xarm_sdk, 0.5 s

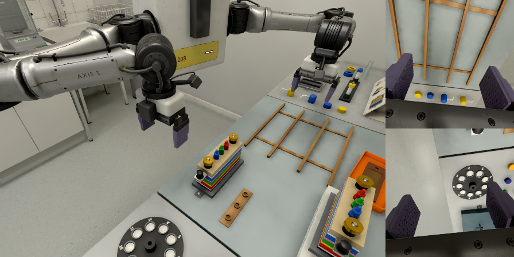R 367 -300 1099, 0 0 -100, 95 31 0, 94. L 441 201 1078, 0 0 -100, -97 -25 0, 94. Base. Camera 733 -476 1418, -64 46 -62, 58 81 0
right.set_servo_cartesian([367.1, -299.7, 1098.8, -180.0, 0.2, 107.8])
right.set_gripper_position(849)
left.set_servo_cartesian([441.4, 201.4, 1078.4, 179.8, 0.1, -75.3])
left.set_gripper_position(848)
base.move(0.0, 0.0, 0.0)

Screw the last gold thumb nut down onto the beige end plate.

finish()
